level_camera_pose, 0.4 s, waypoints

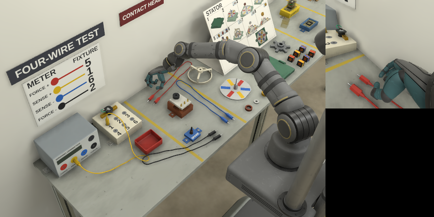R -42 1101 1164, -12 90 -41, -88 9 47, 8, tips 15 25 90, 15 54 91, 6 36 62. Base. Camera 1130, 0 72 69, 100 1 0
R489775541488590459412509547008t500500500i500500500m500500500 B500500500

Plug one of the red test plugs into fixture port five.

R488783537488590458412510547008
